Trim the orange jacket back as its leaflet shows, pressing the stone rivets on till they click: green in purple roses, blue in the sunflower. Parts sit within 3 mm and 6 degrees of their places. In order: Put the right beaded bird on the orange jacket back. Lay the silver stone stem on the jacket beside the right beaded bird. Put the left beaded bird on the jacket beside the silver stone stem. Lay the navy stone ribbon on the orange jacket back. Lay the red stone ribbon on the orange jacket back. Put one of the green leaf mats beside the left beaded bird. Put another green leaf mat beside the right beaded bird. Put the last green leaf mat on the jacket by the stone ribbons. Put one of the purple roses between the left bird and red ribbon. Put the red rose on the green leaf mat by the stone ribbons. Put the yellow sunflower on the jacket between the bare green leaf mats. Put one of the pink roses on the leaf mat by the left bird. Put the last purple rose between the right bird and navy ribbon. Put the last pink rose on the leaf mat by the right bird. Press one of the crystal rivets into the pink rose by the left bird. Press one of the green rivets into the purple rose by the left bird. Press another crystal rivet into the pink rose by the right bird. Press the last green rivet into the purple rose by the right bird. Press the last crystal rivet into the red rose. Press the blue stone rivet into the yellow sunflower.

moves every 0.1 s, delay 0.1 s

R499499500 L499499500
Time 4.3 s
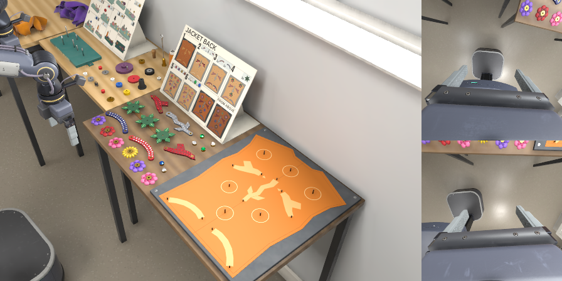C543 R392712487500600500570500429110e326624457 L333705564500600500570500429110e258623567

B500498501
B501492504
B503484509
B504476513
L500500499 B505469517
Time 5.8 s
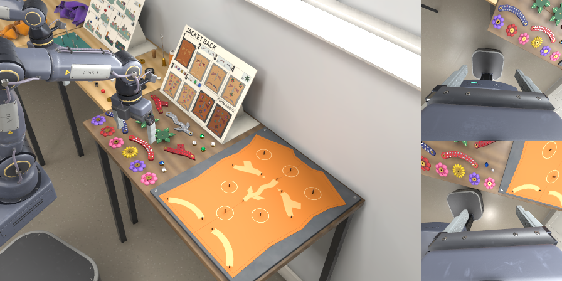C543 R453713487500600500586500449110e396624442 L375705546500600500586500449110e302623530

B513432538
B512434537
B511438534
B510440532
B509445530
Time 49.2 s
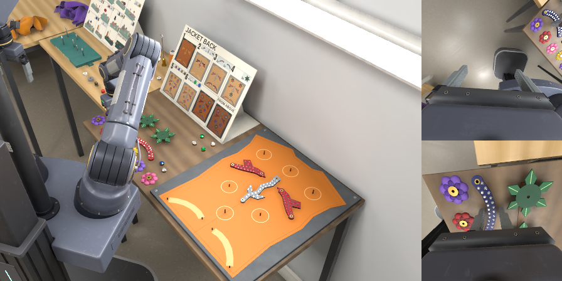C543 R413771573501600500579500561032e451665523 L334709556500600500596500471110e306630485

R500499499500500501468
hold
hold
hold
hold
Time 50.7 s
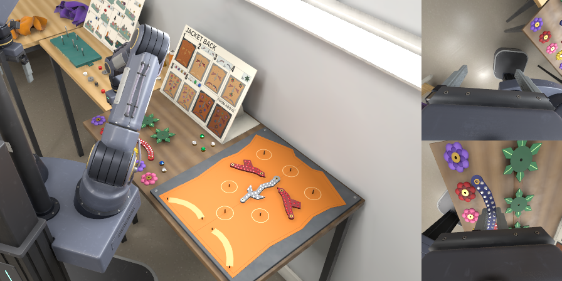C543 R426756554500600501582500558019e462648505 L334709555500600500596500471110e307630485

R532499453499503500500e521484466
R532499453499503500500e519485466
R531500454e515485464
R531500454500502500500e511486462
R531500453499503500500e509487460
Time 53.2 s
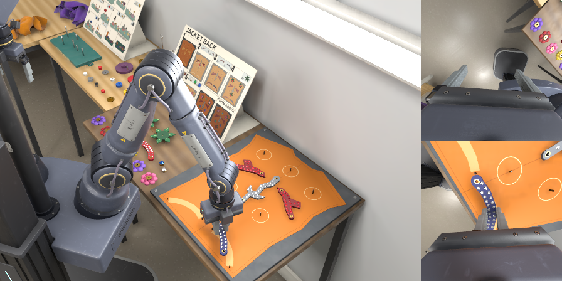C543 R511761431500600501594500535019e475634446 L334709555500600500596500471110e307629485

R509505487
R504502495
R500501499
hold
hold
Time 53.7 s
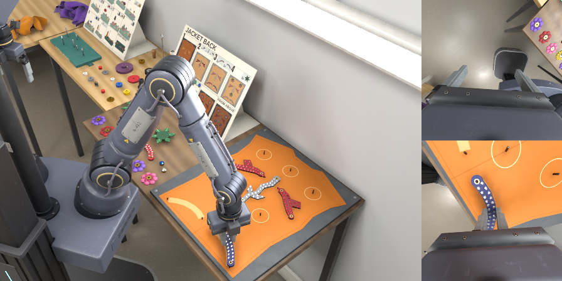C543 R513763427500600500594500535019e479636446 L334709555500600500596500471110e307629485

hold
hold
hold
R499499501
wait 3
R499503499500501500500
R499506498
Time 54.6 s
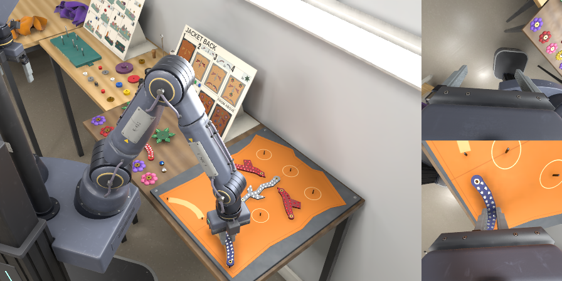C543 R513762428500600500594500535019e478636446 L334709555500600500596500471110e307629485

R499507498
R500506499
R500506500
R499505500
R499504500
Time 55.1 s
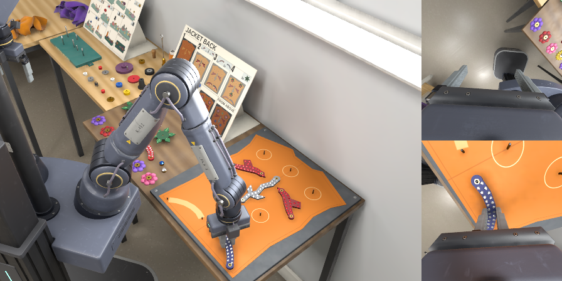C543 R513766427500600500594500534019e482638446 L334709555500600500596500471110e307629485

R499503500
R500502500
R500501500500500500500
hold
hold
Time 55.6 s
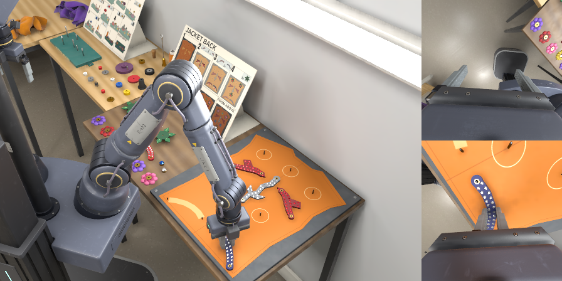C543 R513767427500600500594500534019e483639446 L334709555500600500596500471110e307629485

R500501500500500500512
hold
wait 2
R499501499
R499500499
hold
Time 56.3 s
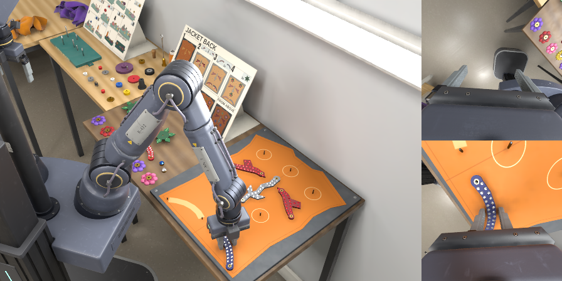C543 R513768427500600500594500534031e483639446 L334709555500600500596500471110e307629485

hold
R499495499
R499490500
R497483503
R494479509
R487480520500498500500
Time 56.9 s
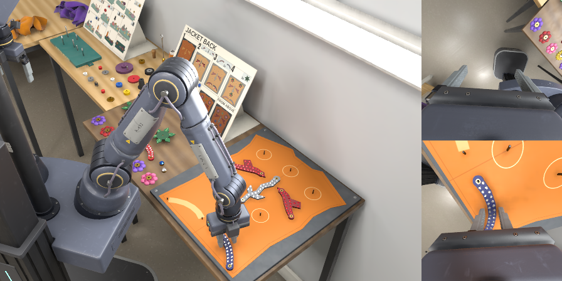C543 R512762428500600500594500534031e476635446 L334709555500600500596500471110e307629485

R480483531500497500500
R474489538500497500500
R472496541500497500500
R472499543500496500500
R473499542501496500500
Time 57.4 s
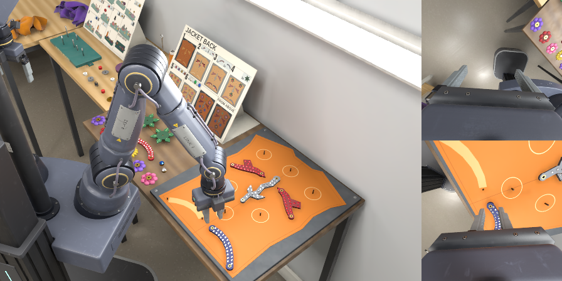C543 R500756447500600499592500539031e462629444 L334709555500600500596500471110e307629485

R472500542501497501500
R472500542500497501500
R471500543500497500500
R471499543501497500500
R472500543501496501500
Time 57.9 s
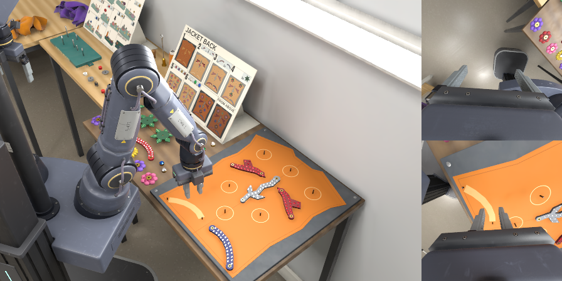C543 R486756468500600499589500545031e461628443 L334709555500600500596500471110e307629485

R472500543501496501500
R471500544500497500500
R472500542500497500500
R472500543501497501500
R471500543501497501500
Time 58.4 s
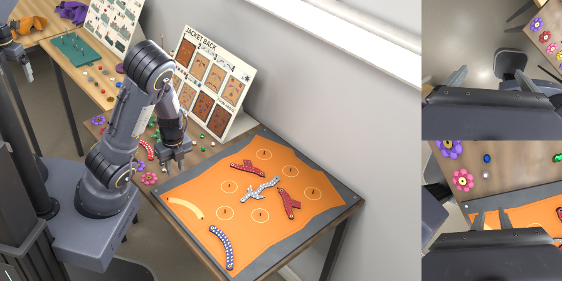C543 R469756494501600499585500552031e470631455 L334709555500600500596500471110e307629485

R471500543501497501500
R471501543501496501500e509511538
R472503543500496500500e507513541
R473506542500497500500
R472510540501497500500
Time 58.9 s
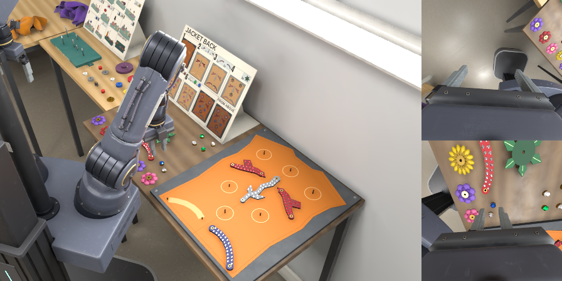C543 R454757519500600499581500558031e473637478 L334709555500600500596500471110e307630485

R474513538501496500500
R479514531
R485512522501498501500
R492507511
R498503504
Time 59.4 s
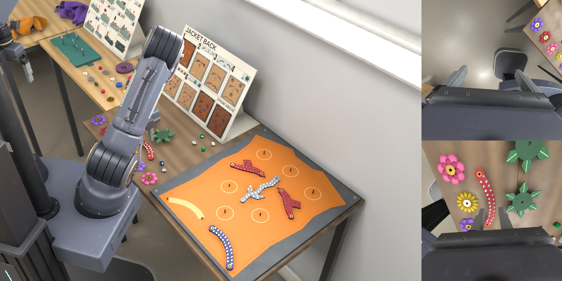C543 R442764536500600500578500562031e470645495 L334709556500600500596500471110e307630485

R500501501500500500500
hold
hold
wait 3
R501500498
hold
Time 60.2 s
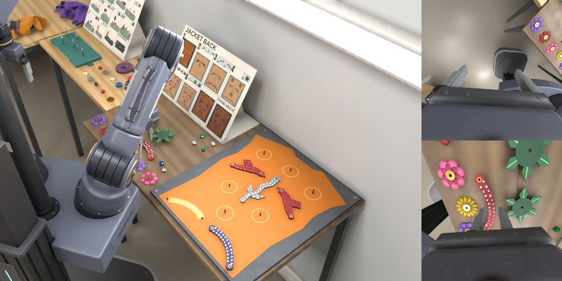C543 R442765536500600500578500562031e470645496 L334709555500600500596500471110e307630485

hold
R500499499
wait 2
R499504499
R499508499
R499510499
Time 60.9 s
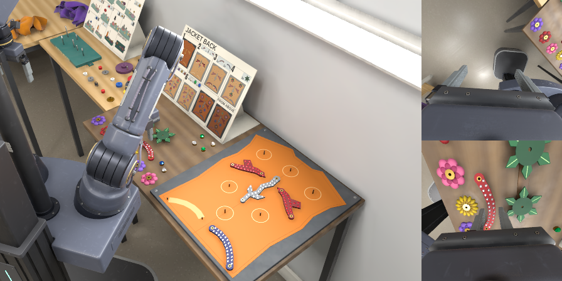C543 R442766536500600500578500562031e470646497 L334709555500600500596500471110e307630485

R500510499
R500508499
R500505499
hold
hold
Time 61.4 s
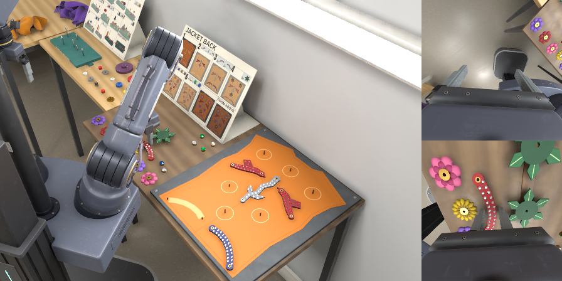C543 R442770536500600500578501562031e469648500 L334709556500600500596500471110e307630485

R500500500501500500469
hold
R500499499
hold
hold
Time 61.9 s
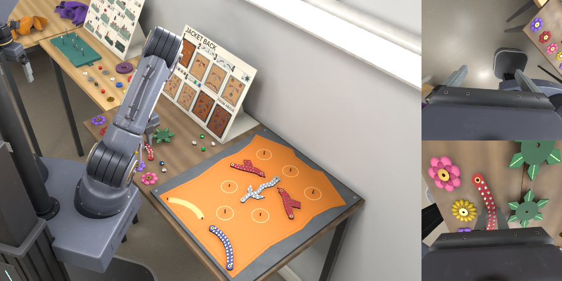C543 R442771536500600500578500562019e469648500 L334709555500600500596500471110e307630485

hold
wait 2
R500494499
R501486498
R502478495
R505474490500499500500
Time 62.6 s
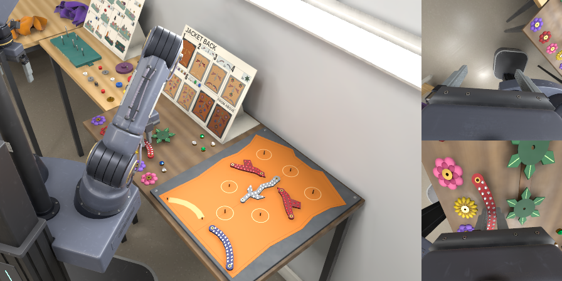C543 R442765535500600501578500562019e470645495 L334709556500600500596500471110e307630485

R511475479499497500500
R518479469499496500500
R523487461500495500500
R525495457500495500500
R525499456500495500500
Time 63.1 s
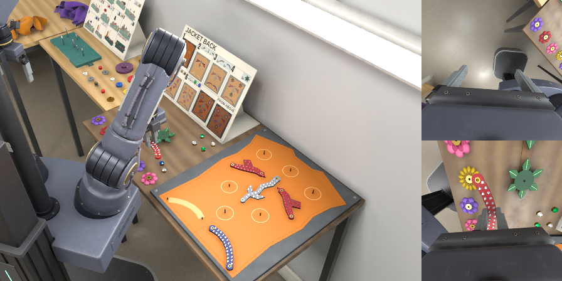C543 R452756518500600500573500568019e473636474 L334709555500600500596500471110e307630485

R525499456500495500500
R525500455499495499500
R524500456499495499500
R525500457500495500500
R525500457500495500500
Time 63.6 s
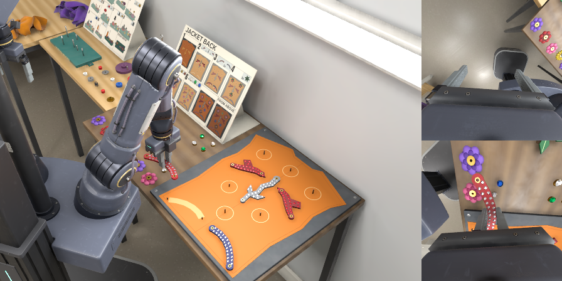C543 R465756497500600500567500574019e471632457 L334709555500600500596500471110e307629485

R525501456500494500500
R525504456499494499500
R524507458499495499500
R523509460500495500500
R519509467500495500500
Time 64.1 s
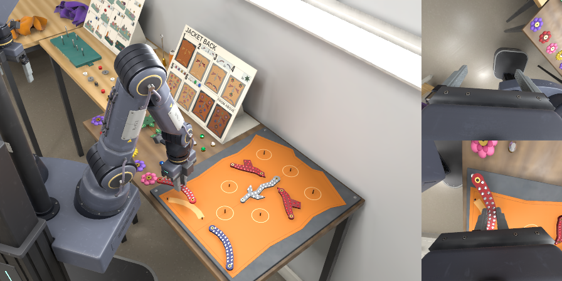C543 R480759471499600501559500581019e463629445 L334709555500600500596500471110e307629485

R515508475499496499500
R508505486
R504502494
hold
R500500500
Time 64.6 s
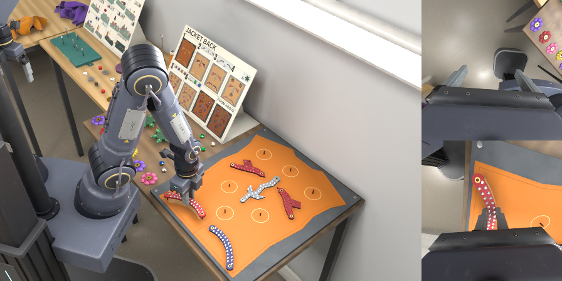C543 R484762464500600500556500583019e465630446 L334709555500600500596500471110e307630485

hold
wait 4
R499500500
hold
hold
hold
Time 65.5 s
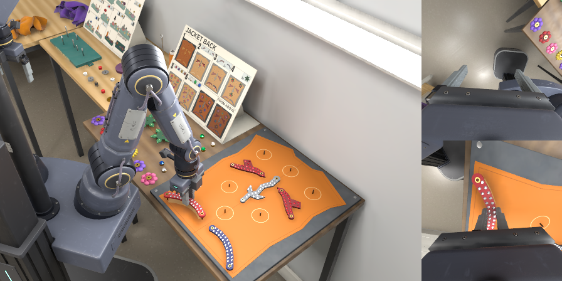C543 R484762464500600500556500583019e465630446 L334709555500600500596500471110e307630485

R500503500
R499507500
R500508500
R500506499
R500505499
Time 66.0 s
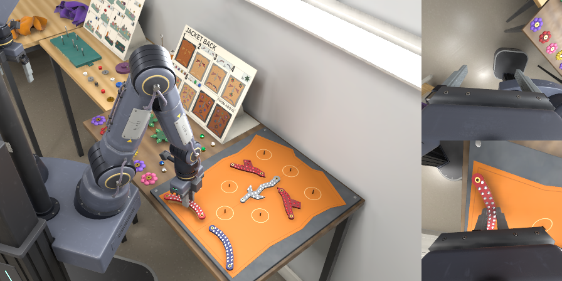C543 R484765465500600500556500583019e470631448 L334709555500600500596500471110e307630485

R499505499
R500504500
R500503500
hold
R500501499
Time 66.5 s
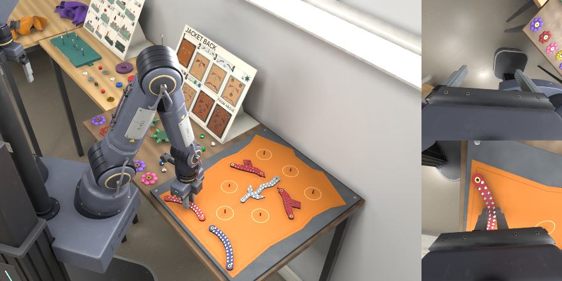C543 R484767465500600500556500583019e473633450 L334709555500600500596500471110e307629485

hold
hold
R500501499500500500512
hold
hold
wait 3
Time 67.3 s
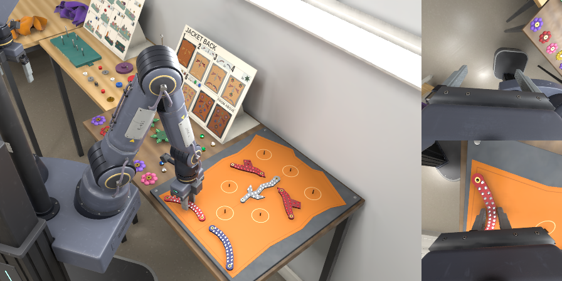C543 R484767465500600500556500583031e473633450 L334709555500600500596500471110e307630485

hold
hold
R500495499
R500489500
R498483504
R496479510500501500500
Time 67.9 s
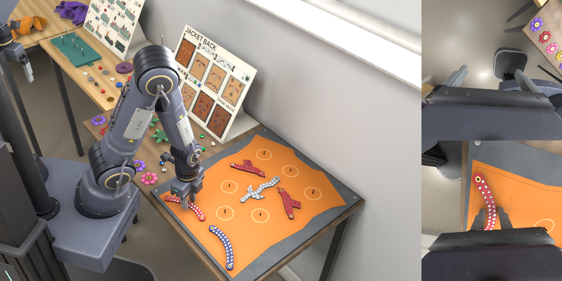C543 R484764465500600500556500583031e467630447 L334709555500600500596500471110e307630485

R492480522500502500500
R488483535500504500540
R485490544500505500540
R484496549500505500540
R483500550501505501540
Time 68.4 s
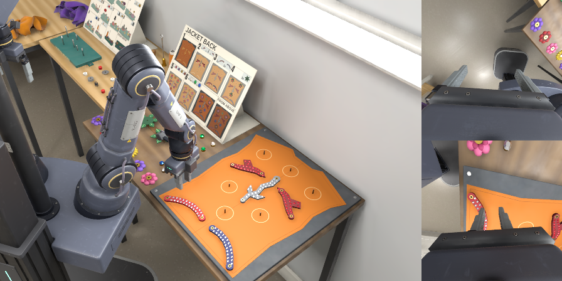C543 R478756482501600499561500579031e466630447 L334709555500600500596500471110e307630485

R483500550501506501540
R483500550501506500540
R483500551500506500527
R483500550500506500500
R483500550501505500500
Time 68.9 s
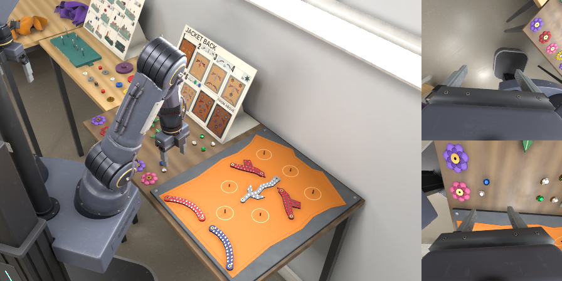C543 R469756510500600499569500572071e475635466 L334709555500600500596500471110e307630485

R483502549501505500500
R484505548501505501500e506516540
R484508547501505501500e503519541
R485510546500505500500e499519541
R488510536500504500500
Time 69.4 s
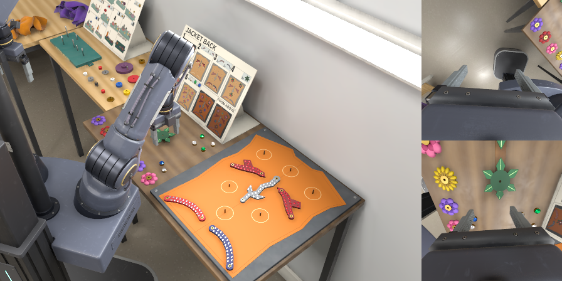C543 R460759537500600500576501565082e476644489 L334709556500600500596500471110e307629485

R491509526501503500500
R495506514
R498502505501501500500
hold
hold
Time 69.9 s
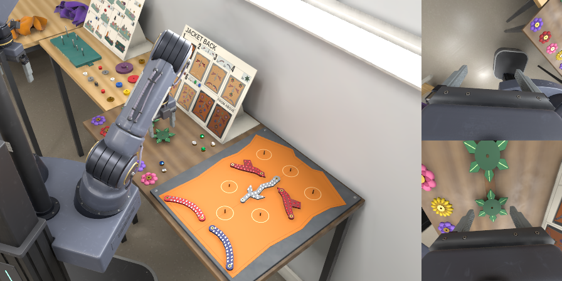C543 R456763548500600500579500562082e475648496 L334709555500600500596500471110e307629485

hold
hold
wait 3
R501504499
R501508498
R500511499
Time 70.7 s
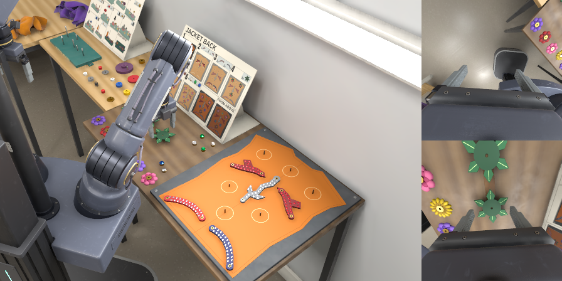C543 R457764547500600500579500562082e475649497 L334709555500600500596500471110e307629485

R500511499
R500508499
R500504499
R500502499
hold
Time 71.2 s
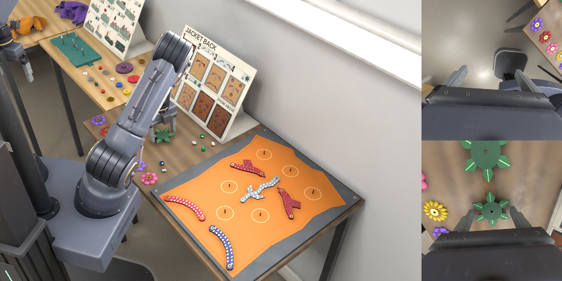C543 R457768547500600500579500562082e475651499 L334709555500600500596500471110e307629485

hold
R500499499500500499460
R500499499500500499460
R500499499500500500460
hold
R500500499500500500460
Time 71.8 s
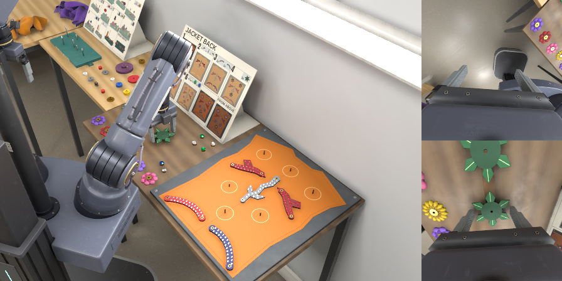C543 R457768547500600500579500562070e475651499 L334709555500600500596500471110e307629485

R500500499500500500490
R500500499500500500490
R500500499500500500490
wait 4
R499494499
R500488499
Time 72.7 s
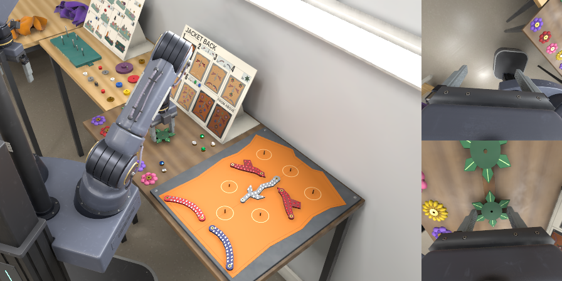C543 R457768547500600500579500562069e475651499 L334709556500600500596500471110e307629485

R502481498
R507477495
R516478490
R525481485
R531489482
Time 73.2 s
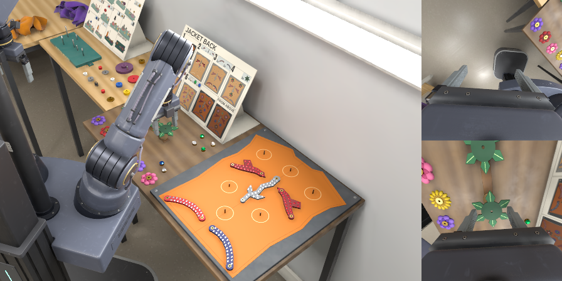C543 R462758544500600500579500562069e476646491 L334709555500600500596500471110e307629485

R535495481
R537499482
R539499482
R539499484
R540500484
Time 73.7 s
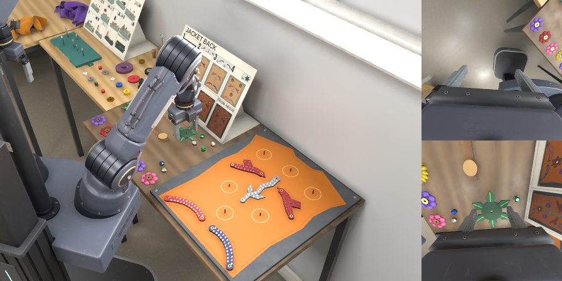C543 R484756534500600500579500562068e482643477 L334709555500600500596500471110e307629485

R541500486
R543499487
R544499488
R545499488
R547499488
